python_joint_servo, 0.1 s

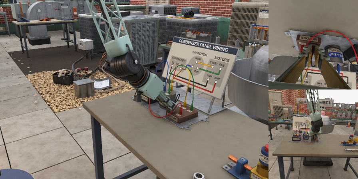R joints 49 64 95 -70 -35 28, 800 -619 64, 71 -1 -70, 1 100 0, 11. Torso joints 256. Base. Camera 105 -1343 535, 52 77 -36, 83 -56 -1
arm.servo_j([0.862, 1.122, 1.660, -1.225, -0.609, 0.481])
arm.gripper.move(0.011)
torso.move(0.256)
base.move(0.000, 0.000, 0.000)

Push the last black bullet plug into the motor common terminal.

arm.servo_j([0.859, 1.115, 1.657, -1.249, -0.590, 0.509])
arm.gripper.move(0.000)
